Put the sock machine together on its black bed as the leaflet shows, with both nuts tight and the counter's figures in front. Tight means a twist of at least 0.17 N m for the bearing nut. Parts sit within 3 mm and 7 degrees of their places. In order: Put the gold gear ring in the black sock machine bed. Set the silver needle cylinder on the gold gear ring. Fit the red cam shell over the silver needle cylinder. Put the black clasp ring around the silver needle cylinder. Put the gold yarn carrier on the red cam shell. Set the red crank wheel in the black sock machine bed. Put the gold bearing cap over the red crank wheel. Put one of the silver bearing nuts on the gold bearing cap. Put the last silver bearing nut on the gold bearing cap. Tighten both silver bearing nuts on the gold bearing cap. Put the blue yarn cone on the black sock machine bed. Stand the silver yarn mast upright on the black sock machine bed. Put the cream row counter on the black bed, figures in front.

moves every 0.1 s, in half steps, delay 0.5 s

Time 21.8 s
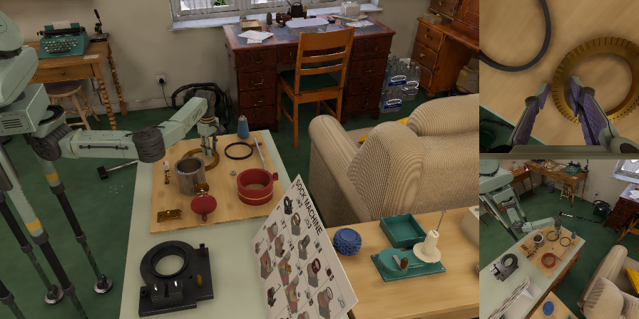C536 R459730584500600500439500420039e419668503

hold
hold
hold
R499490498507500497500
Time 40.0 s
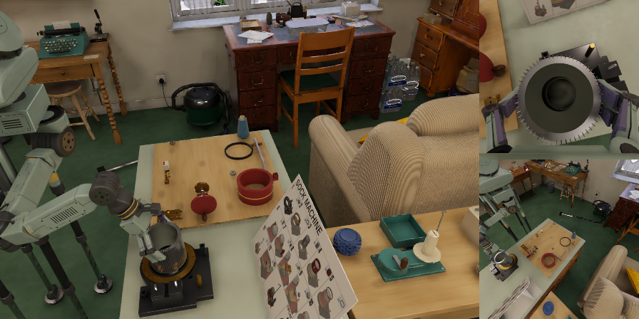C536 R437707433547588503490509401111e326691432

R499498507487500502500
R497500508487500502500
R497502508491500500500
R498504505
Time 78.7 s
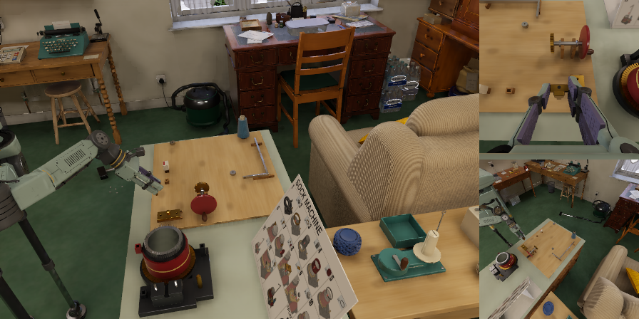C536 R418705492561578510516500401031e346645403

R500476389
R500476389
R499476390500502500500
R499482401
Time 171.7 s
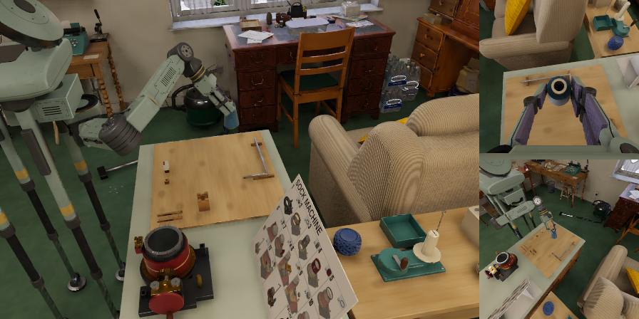C536 R482659546560580498497500400042e406641471

R484478392500516500500
R484478392498516501500
R482478393498516501500
R483478395500518500500
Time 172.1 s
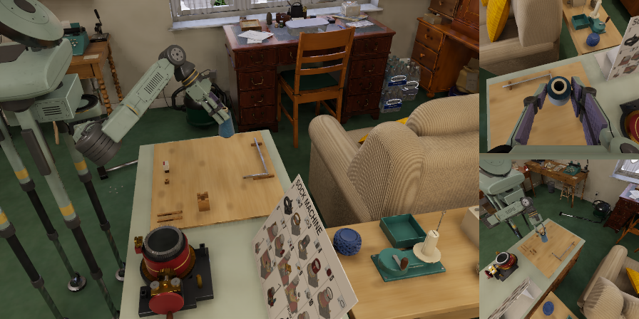C536 R479655523560580490484500401042e392641462

R484478392500518500500
R484480392500516500500
R483482391500516500500
R483486391497518499500
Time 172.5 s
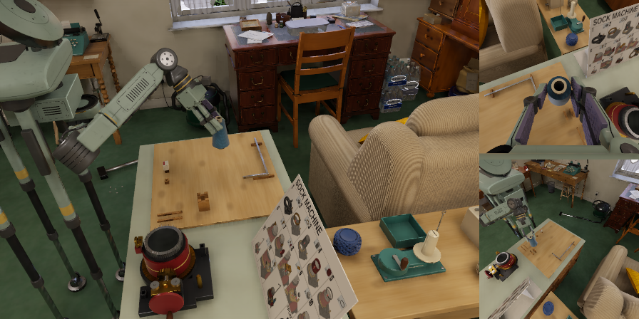C536 R475650500558580484473500404042e380643457

R483492391497518499500
R483498391500516500500
R483504391500516500500
R482512393499516498500
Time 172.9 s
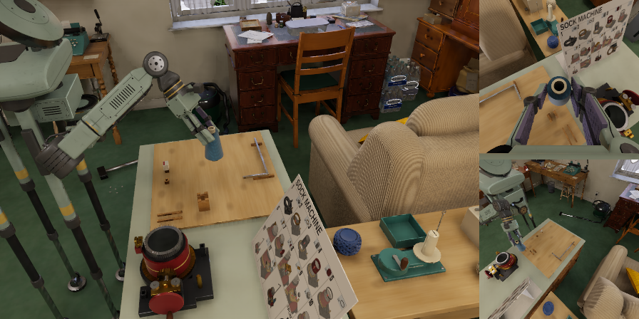C536 R472646477555580478462501408042e370644454

R482522391497518499500e478526491
R483534395498518501500e480528492
R486546400498518501500
R486562409500516500500
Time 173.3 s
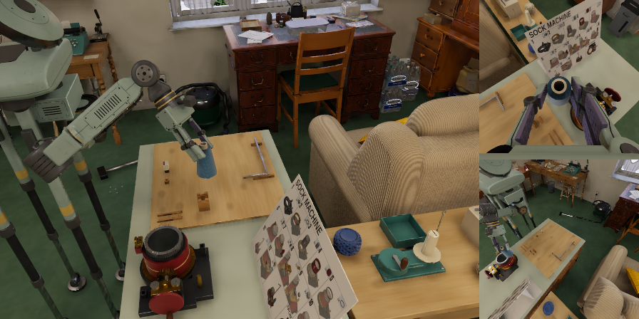C536 R468645454552580471451500413042e363646452

R486574420499516498500
R489586434499516498500
R492596446500518500500
R495600461500516500500
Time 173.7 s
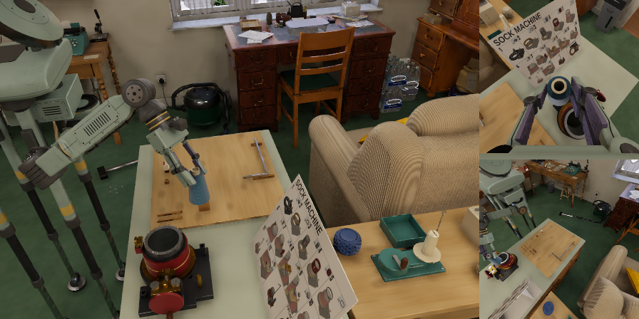C536 R465650435549580465442500419042e360650451

R495604471498516501500
R496596482498514501500
R498582490500512500500
R498568496502508499500
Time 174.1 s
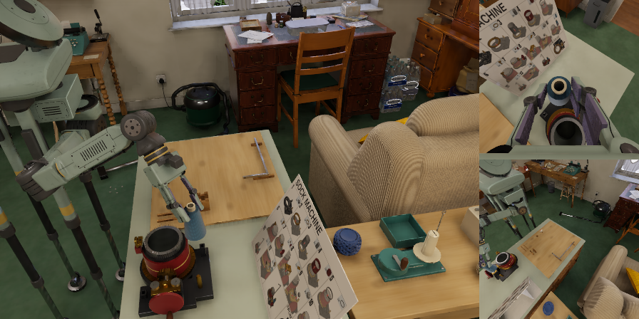C536 R462667419545580460433500426042e355658449

R500556500500504500500
R498532501500502500500
hold
R500498500
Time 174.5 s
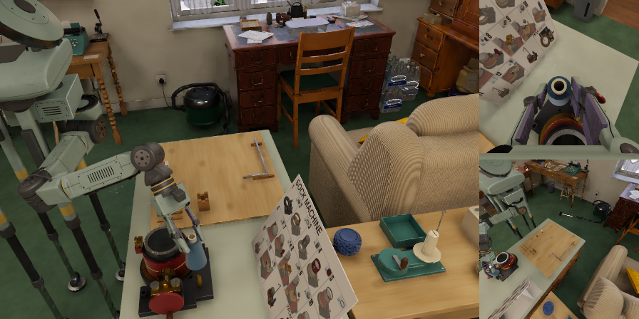C536 R462687413540580454425499434042e353668448

hold
hold
hold
hold
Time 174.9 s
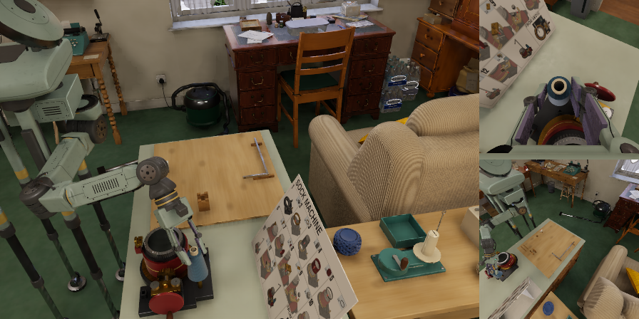C536 R461697413539580453423500436042e352674448

R498502501
R498506501
R498508501
R500510500
R500510500
R500512500
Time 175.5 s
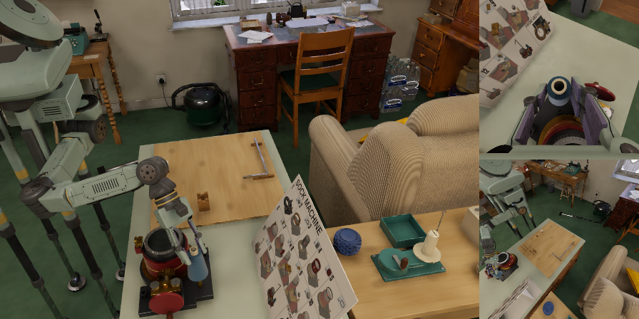C536 R461697413539580454423500436042e352674448

R500512500
R500512500
R500510500
R498510501
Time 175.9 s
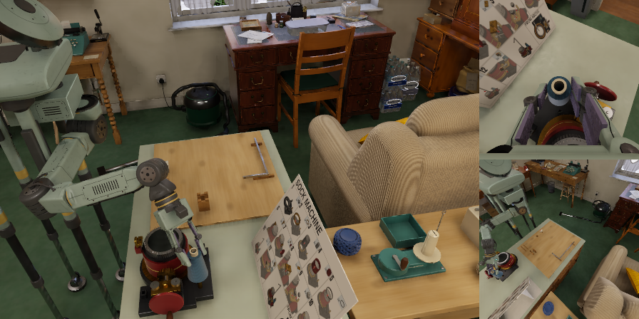C536 R461699413539580454423500436042e351675448

R498512501
R500512500499500498500
R500510500
R500510500
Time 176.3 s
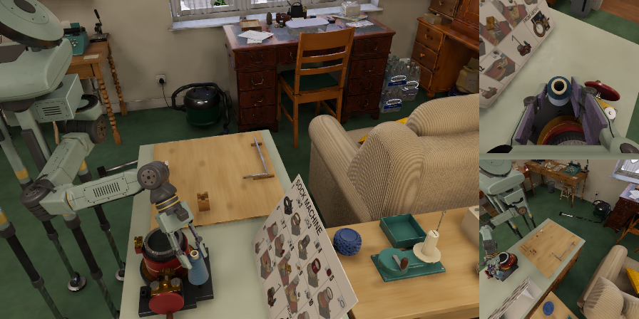C536 R461701413539580454423500436042e351677448

R500510500
R500512500
R500512500
R500512500
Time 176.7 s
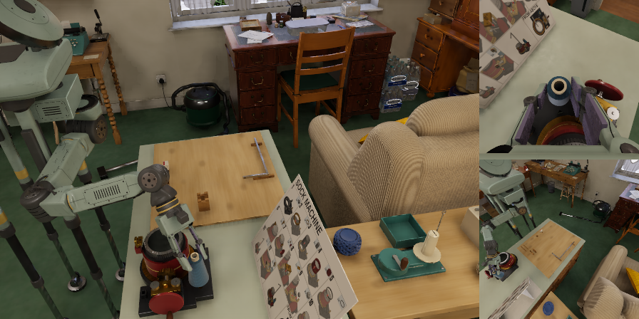C536 R461704413539579453423500436042e350679448

R500510500
R500510500
R500510500
R500512500
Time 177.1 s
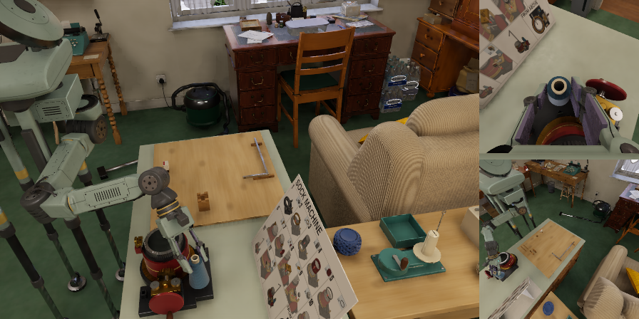C536 R461706413539579453423500436042e350680448

R500510500
R500508500
hold
hold
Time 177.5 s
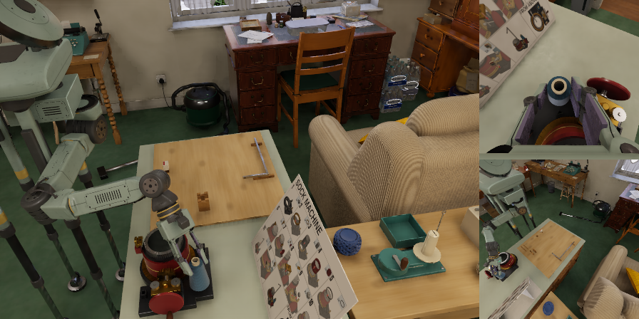C536 R461708413539579453423500436042e350681449

R500502500500500500515
R500500500501500502512
hold
hold
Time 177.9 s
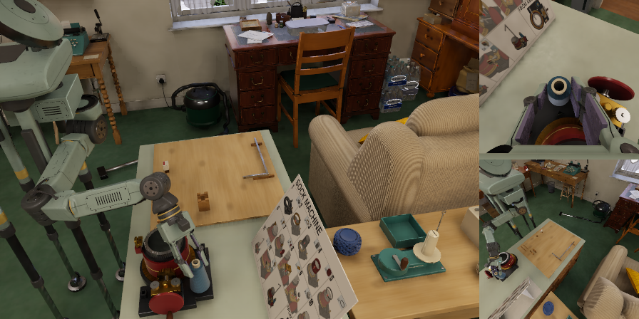C536 R461710413539579453423500436042e349682449

hold
hold
hold
R500474500
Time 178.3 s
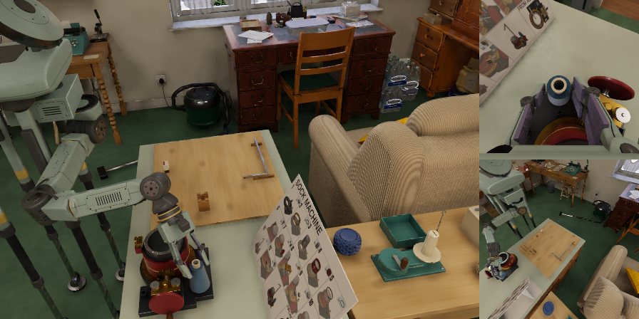C536 R461710413539580454423500436054e350682449

R500444500
R501416502501500497500
R502404504505500496500
R505398511506502495500
R508394521508504494500
R513396536509504491500
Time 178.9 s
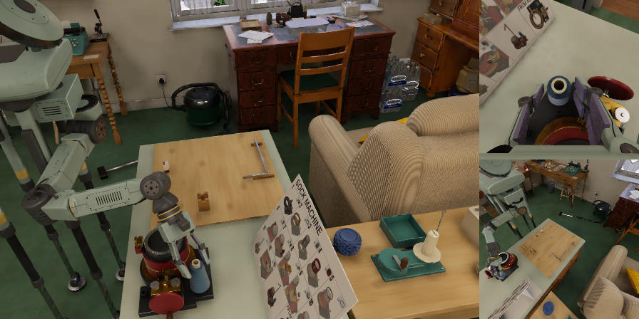C536 R461707413539580454423500436054e350679448

R518402547511504490500
R524418564512504492500
R531430578512504492500
R534448590511502490500
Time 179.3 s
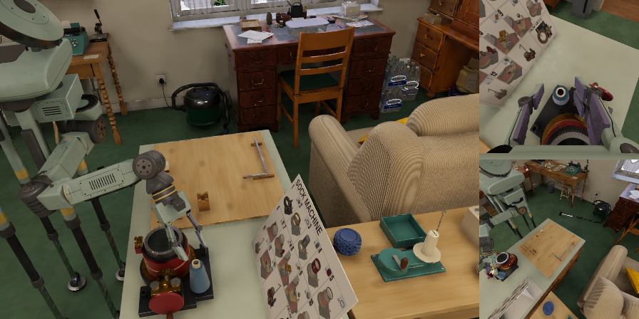C536 R462689414541580455423504437054e352671448

R537460596511502490500
R536476600510504493500
R538486604510504493500e551490509
R540494607512504492500
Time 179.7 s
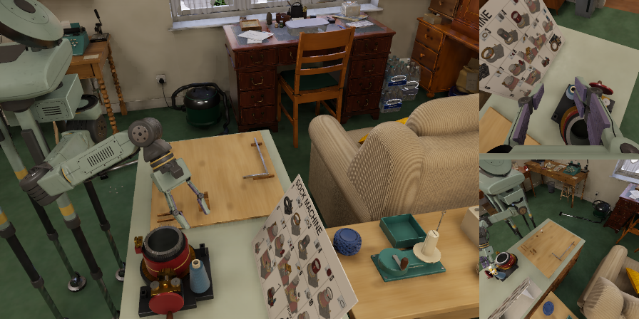C536 R466667426545581461421515440054e360659449

R539502605514504491500
R538508604512502492500
R538510604512502492500
R538512604514502496500
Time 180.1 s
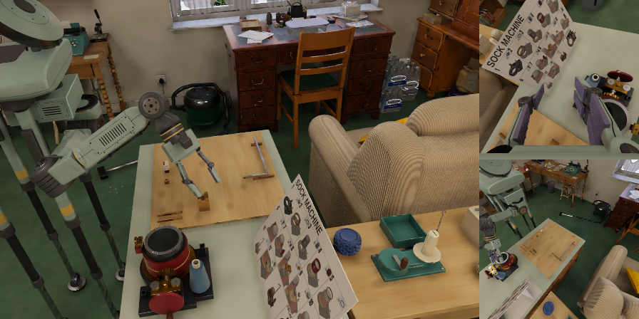C536 R473659446549580466421524443054e369655451

R539512605517504499500
R539512605519504502500
R536514605520502506500
R536514605523502511500
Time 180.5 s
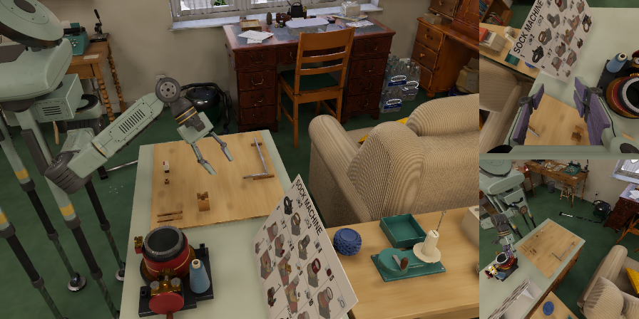C536 R482660468553580471421533448054e379655453

R536512605525502515500e570484544
R537512606528502518500e565474549
R537516606529502519500
R536520605530502521500
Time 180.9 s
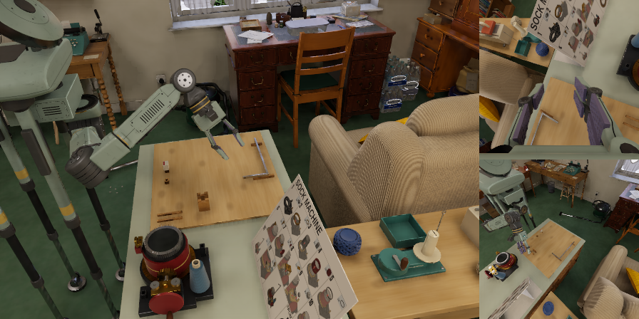C536 R490662491552583480420539455054e394654459

R535526603530502521500
R534532599530502521500
R532540600528502522500
R532552595528502522500
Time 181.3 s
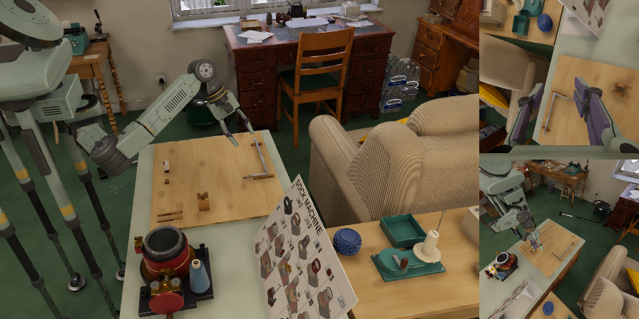C536 R498665513542591495415537464054e409650470

R530562587528502522500
R526572578528502522500
R522580569528502522500
R519592558528502522500
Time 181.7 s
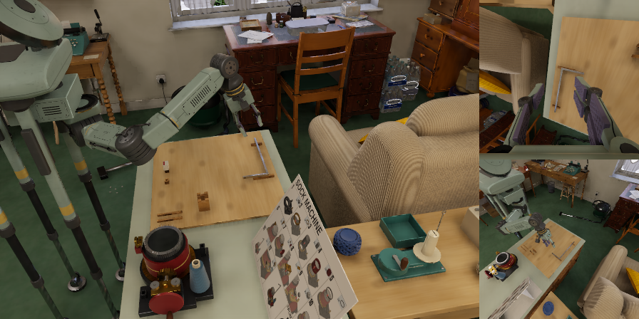C536 R505671534526595515409530472054e423653482

R515600546526504523500
R510598531526504521500
R506592522523502520500
R502582510518502516500
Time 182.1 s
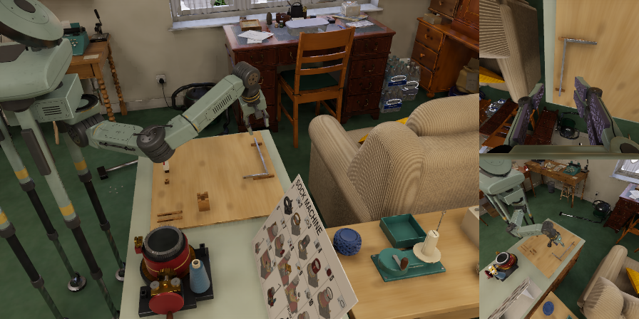C536 R510683550512594531405520478054e430660491

R501564506511500510500
R500538500
R500512500
R500500500500500500500
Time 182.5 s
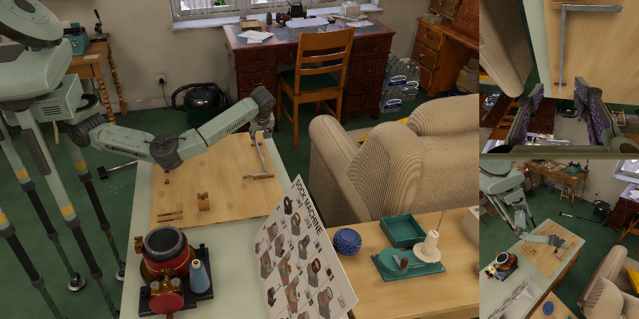C536 R514705561496586551402506483054e435677499

hold
hold
R500524500500502500476
R500548500e496532500
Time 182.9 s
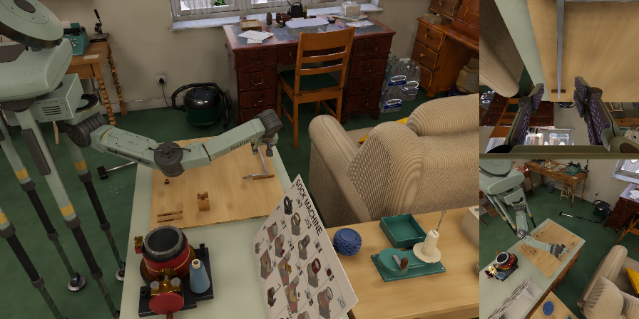C536 R514717562491582557401500483054e435683500

R500558500
R500548500
R500526500
hold
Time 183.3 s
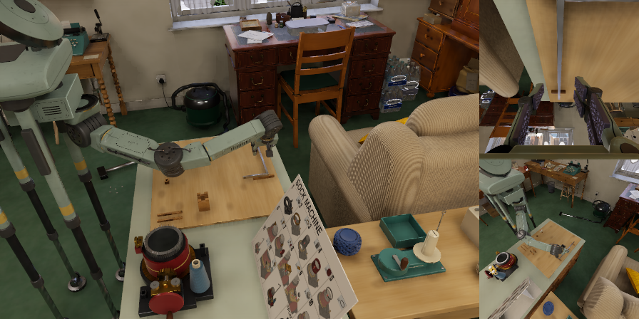C536 R514717562491582557401500483054e435683500

hold
hold
R500500500500500500470
hold
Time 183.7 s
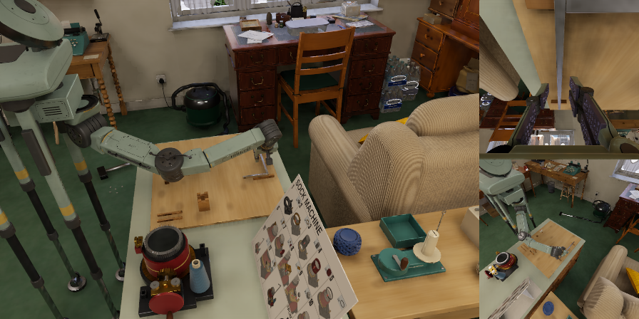C536 R514726562491582557401500484032e434688500

R500500500
hold
hold
hold
hold
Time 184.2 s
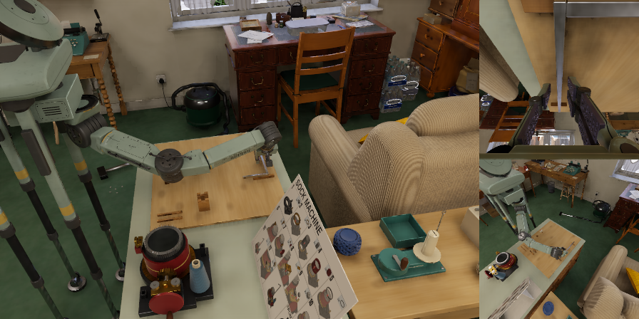C536 R514728562491582557401500484026e434689500

hold
hold
hold
R498478496497500499500
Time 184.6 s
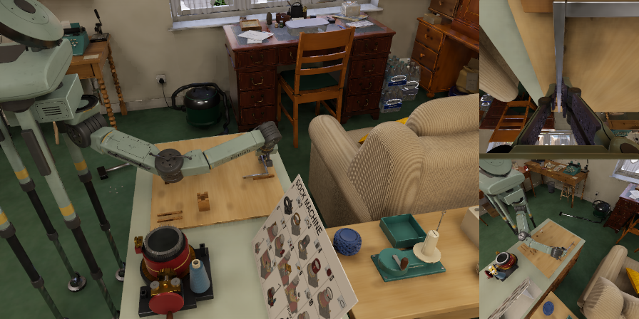C536 R514728562491582557401500484008e434689500

R497454488496500500500
R486438467486500498500
R474440441476500496500
R465446421469500495500
R459450409465500497500
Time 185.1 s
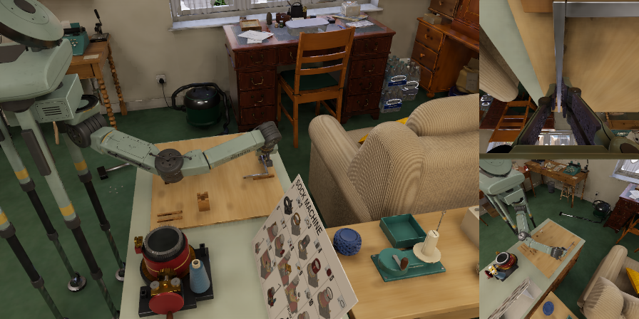C536 R514728562491582557401500484008e434689500

R457456405464500495500
R458456403464498495500
R457456401463498496500e458434449
R457458401463500496500e455414453
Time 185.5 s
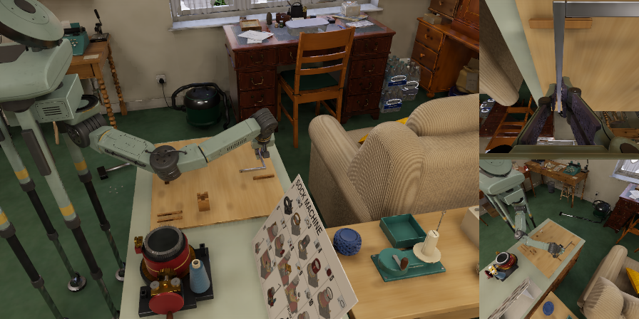C536 R510716554494589546401501484008e432682495

R455458400463500496500e447412454
R455456400463500497500e445408464
R458458403465500497500e444412471
R458456403464500495500e444424476
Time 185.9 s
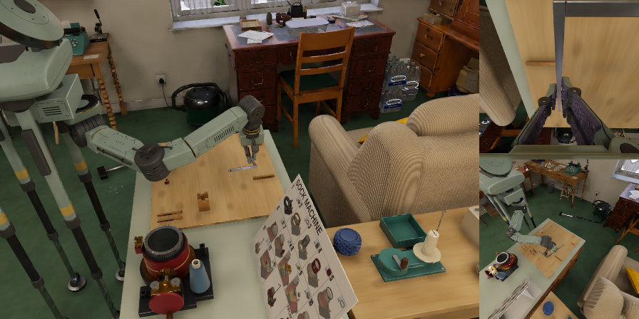C536 R500706531498598518401501484008e423668481

R457456401464500495500
R457458405464500495500
R459456404463502496500
R455454402463502496500e446468479
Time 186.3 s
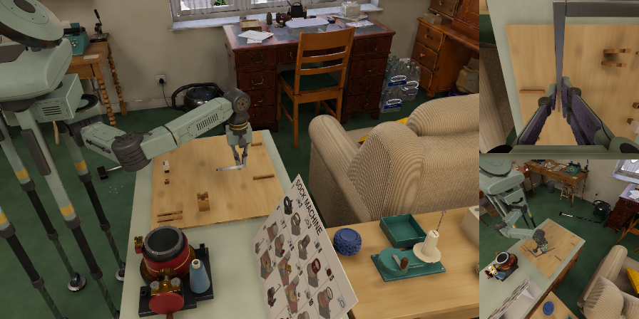C536 R491697511502600492401501484008e412650472

R455456402463500496500e443476478
R457458401464500495500e440476480
R458456403463500496500e442482481
R459456404464500495500e444498476
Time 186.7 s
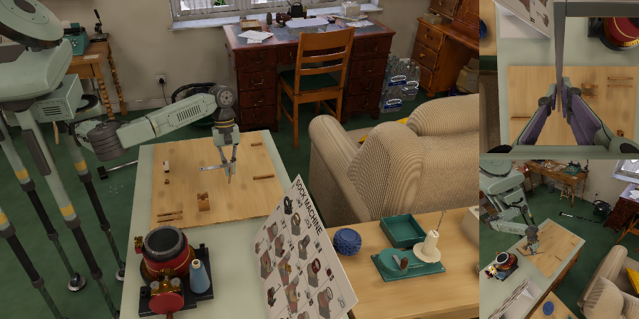C536 R482688490506594466401501484008e399638467

R457460405464500495500e445510473
R457468405464502495500e441512475
R461488414466502494500e445506482
R467510427471500496500
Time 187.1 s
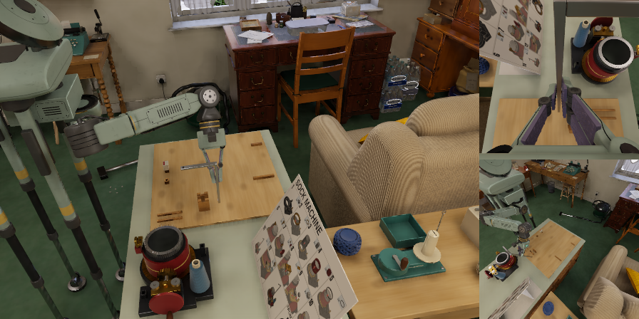C536 R473679469510581443401500484008e387634463

R481530456481500498500
R491540482491500500500
R499528498
R501510502500500500500
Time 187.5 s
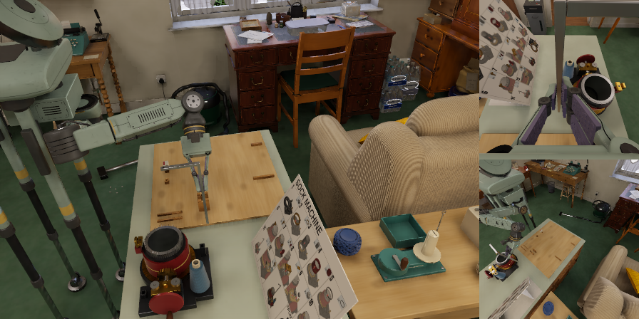C536 R464673450513564425401501484008e375636458

hold
hold
R501500502
R499504503498500501500
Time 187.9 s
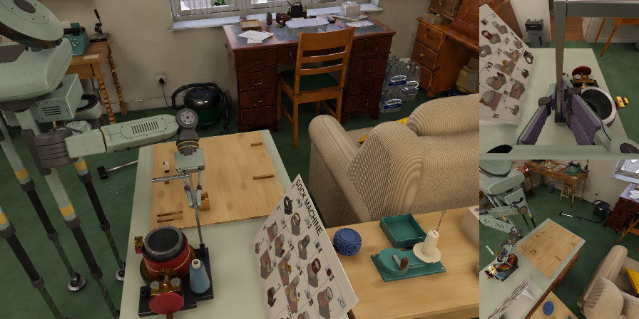C536 R462679444513557419401500484008e371638456

R499508503
R499510503
R501510502
R500510500
R500510500
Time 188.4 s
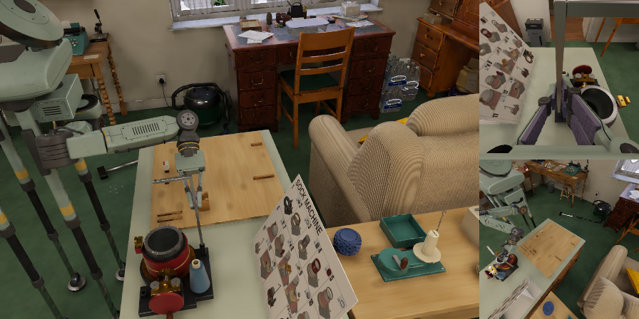C536 R462680444513557419401500484008e372638456

R498510501
R500510500
R500510500
R500512500
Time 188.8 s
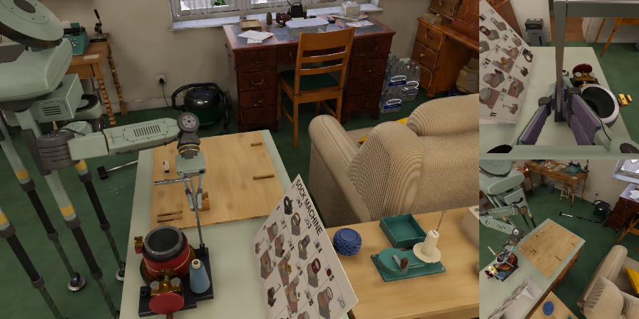C536 R462682444513557419401500484008e372639456

R498510501
R500510500
R500510500
R500512500
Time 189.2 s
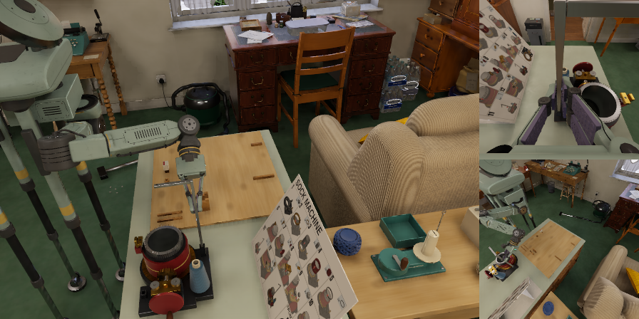C536 R462684444513557419401500484008e372640456

R498510501
R500510500
R500510500
R500510500
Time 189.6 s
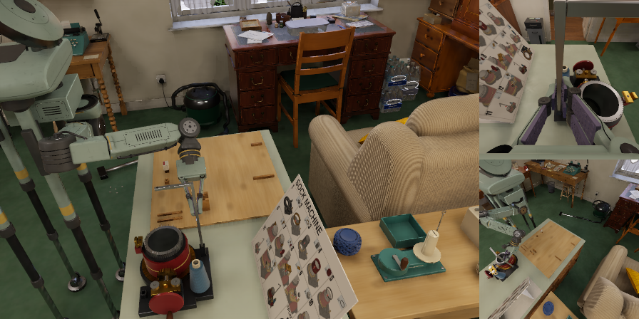C536 R462687444513557419401500484008e373641455

R500508500
R500510500
R500510500
R498508501
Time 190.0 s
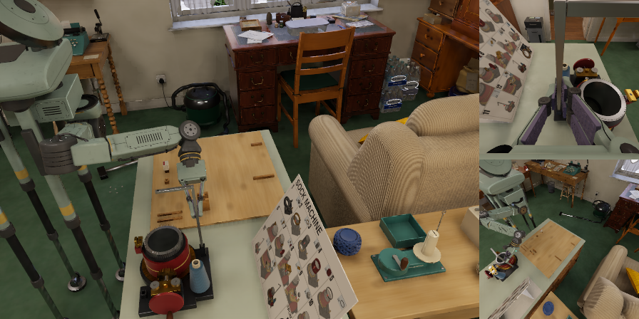C536 R462689444513557419401500484008e373642455

hold
hold
R500502500
hold
